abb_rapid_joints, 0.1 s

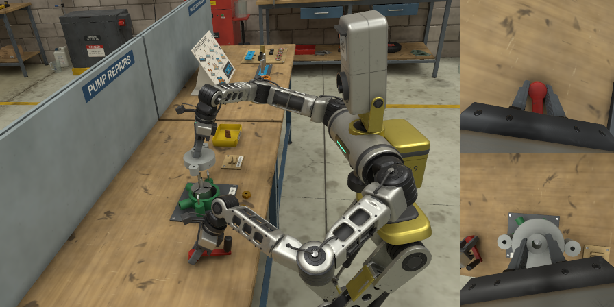R joints 102 34 -80 83 -97 95 49, 557 -171 1045, 33 0 -94, 0 -100 0, 35. L joints 70 31 -70 88 -131 76 44, 599 135 866, 52 -6 -85, -15 -99 -3, 31. Torso joints 343. Base. Camera 517 1006 1725, -5 -86 -51, -99 11 -8
T_ROB_R: MoveAbsJ [102.0,33.9,-80.2,83.0,-96.8,95.0,48.5], vmax, fine, tool0;
T_ROB_R: g_MoveTo 35.3;
T_ROB_L: MoveAbsJ [69.6,31.4,-70.1,88.0,-130.9,75.9,44.2], vmax, fine, tool0;
T_ROB_L: g_MoveTo 30.7;
Set_torso [342.6];
Set_base [0.0,0.0,0.0];

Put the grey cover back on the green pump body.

T_ROB_R: MoveAbsJ [101.2,30.1,-80.6,83.1,-97.6,94.4,52.4], vmax, fine, tool0;
T_ROB_R: g_MoveTo 25.3;
T_ROB_L: MoveAbsJ [69.6,31.4,-70.1,88.1,-130.8,76.0,44.2], vmax, fine, tool0;
T_ROB_L: g_MoveTo 20.8;
Set_base [0.1,0.0,0.0];
